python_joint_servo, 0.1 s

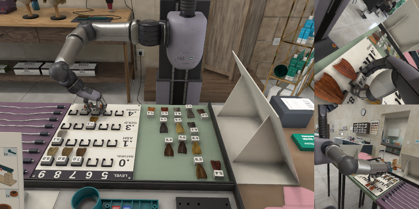R joints 92 102 78 101 -54 -82 -96, 315 -370 891, 0 2 -100, 0 100 2, 34, tips 12 16 105, 20 62 106, 5 63 106, -8 33 55. Torso joints 753. Base. Camera 1037 -125 1433, -82 0 -58, -1 100 1
arm.servo_j([1.600, 1.773, 1.359, 1.767, -0.945, -1.434, -1.683])
arm.gripper.move(0.034)
arm.move_thumb(0.012, 0.016, 0.105)
arm.move_index(0.020, 0.062, 0.106)
arm.move_middle(0.005, 0.063, 0.106)
arm.move_ring(-0.008, 0.033, 0.055)
torso.move(0.753)
base.move(0.000, 0.000, 0.000)

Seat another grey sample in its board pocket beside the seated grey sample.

arm.servo_j([1.628, 1.790, 1.408, 1.821, -0.946, -1.474, -1.607])
arm.move_thumb(0.013, 0.016, 0.105)
arm.move_index(0.020, 0.063, 0.106)
